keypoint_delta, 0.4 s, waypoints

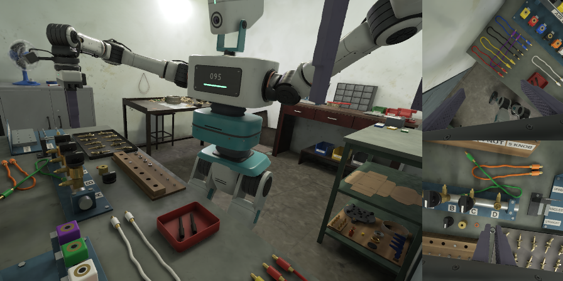R -428 206 683, 1 100 0, -66 0 75, 11. L 207 20 279, 0 100 0, -100 0 0, 128. Base. Camera 1195, 2 32 95, 100 -8 0

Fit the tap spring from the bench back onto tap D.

R462500475491500507505500491 L500500500500501501500500500
